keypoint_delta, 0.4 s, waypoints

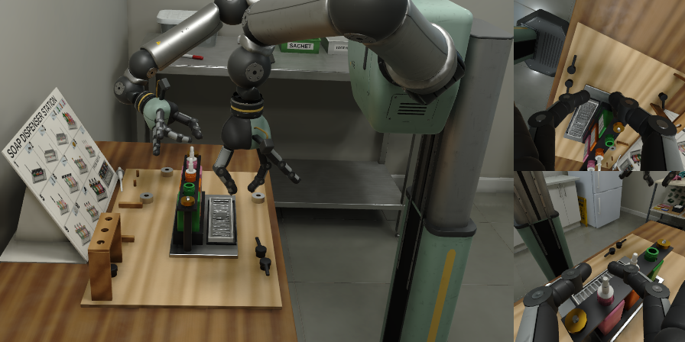R -128 551 1331, 76 27 -59, -61 -3 -80, 18, tips 0 -19 145, 23 103 129, 0 17 146, -23 102 130. L 2 514 1008, 0 100 0, -92 0 -38, 21, tips 0 20 145, 23 -102 129, 0 -19 147, -23 -103 129. Base. Camera 764, 3 43 90, 100 -6 0

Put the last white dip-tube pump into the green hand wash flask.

R490463540468579523490543512t500500500i500499500m500500500r500500500 L500500500495500498504500502t500500500i500500500m500500500r500500500 B500500500
